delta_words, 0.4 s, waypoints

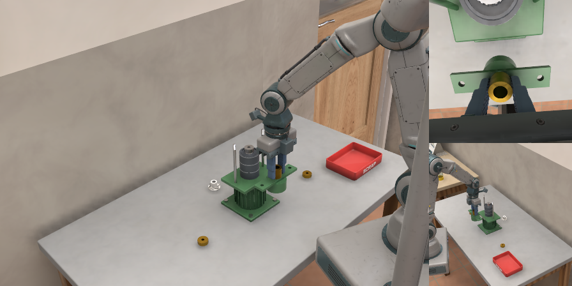R 128 770 1122, 0 100 0, 74 1 68, 30. Camera 1719, -3 51 86, 100 6 0

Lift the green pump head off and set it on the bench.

R right 19 down 85 near 22 tipaway 0 close 10
